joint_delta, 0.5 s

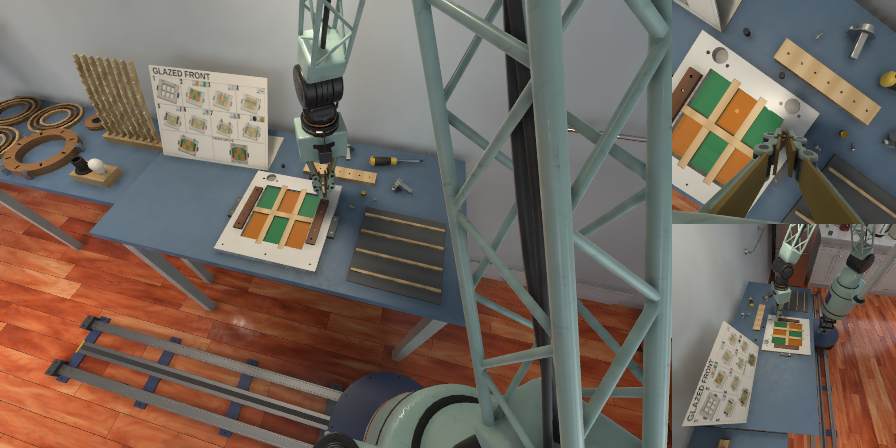R joints -36 38 116 -1 25 9, 593 400 939, 2 1 -100, 45 -89 0, 9. Torso joints 164. Base. Camera 49 227 1582, 55 14 -82, 24 -97 0

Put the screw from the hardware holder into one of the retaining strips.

R497507507507495478491 B500500500
